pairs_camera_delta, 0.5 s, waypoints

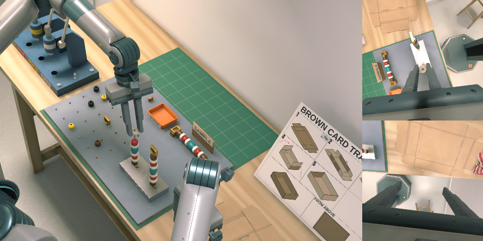R 31 292 1376, -6 68 74, 54 64 -54, 128. L -139 27 1682, 7 83 56, -88 31 -35, 23. Base. Camera 1480, 5 -67 -74

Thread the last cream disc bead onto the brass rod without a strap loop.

R: position x=+0 y=+0 z=+0 | L: position x=-1 y=+11 z=+12 grip=-23 | base forward=+0 left=+0 turn_left=+0.0
